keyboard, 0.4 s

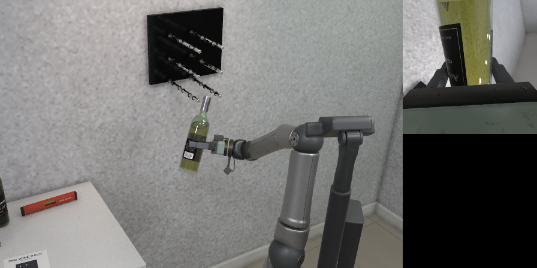R -15 849 1588, -99 -7 10, -7 -40 -91, 74. Base. Camera 1179, 1 45 89, 100 -2 0

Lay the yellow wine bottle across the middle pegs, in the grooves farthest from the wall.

> d24 r55 w34 k12 e8 j6 x20
